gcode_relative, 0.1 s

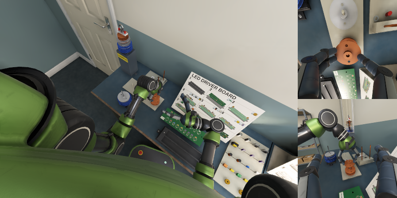R 418 -12 221, 53 85 0, 85 -53 0, 126, tips 0 -75 146, 12 74 147, -12 74 147. L 497 119 91, 0 0 -100, 85 -53 0, 49, tips 0 33 145, 12 -33 146, -12 -33 146. Camera 93 21 848, 43 15 -89, 33 -94 0

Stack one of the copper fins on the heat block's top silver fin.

T2 G91 G1 X-6.6 Y18.7 Z8.7 A0.0 B0.0 C0.0 S34.7
